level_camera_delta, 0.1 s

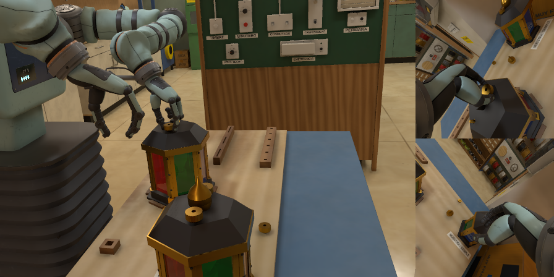R -162 203 610, 0 100 0, 100 0 -6, 28, tips 13 19 104, 18 59 105, 3 59 105. L -113 290 869, 0 100 0, -85 0 53, 10, tips 11 -24 104, 13 -55 105, 6 -38 62. Base. Camera 491, -3 35 94, 100 8 0

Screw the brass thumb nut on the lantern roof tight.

R500500500500500500499t500500500i501500500m500500500 L500500500500500500490t497492498i504509498m500500500 B500500500
